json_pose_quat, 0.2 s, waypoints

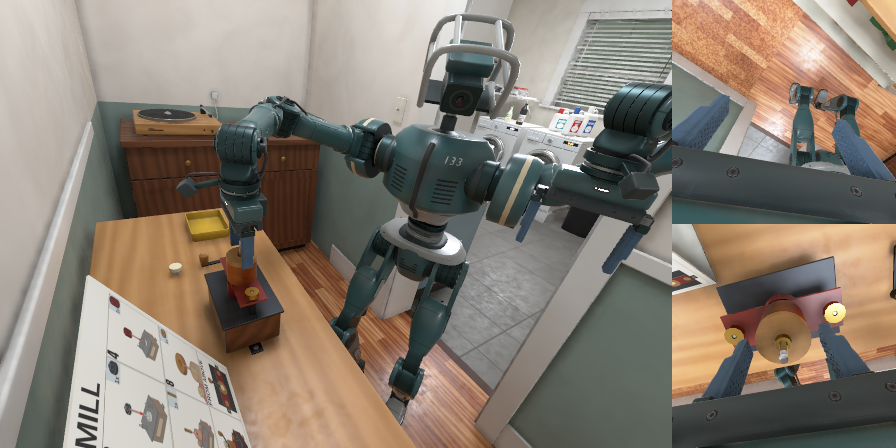R 583 -180 180, -1 -1 -100, -42 -91 1, 71. L 357 312 316, 0 0 -100, 0 -100 0, 110. Base. Camera 912 220 529, -76 -45 -47, -56 82 13
{"right": {"position": [0.583, -0.180, 0.180], "rotation": [0.007, 0.977, -0.215, -0.003], "gripper": 0.071}, "left": {"position": [0.357, 0.312, 0.316], "rotation": [0.000, 1.000, 0.000, 0.000], "gripper": 0.110}, "base": [0.000, 0.000, 0.000]}

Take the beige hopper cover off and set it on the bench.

{"right": {"position": [0.583, -0.179, 0.174], "rotation": [0.006, 0.977, -0.214, -0.003], "gripper": 0.033}}
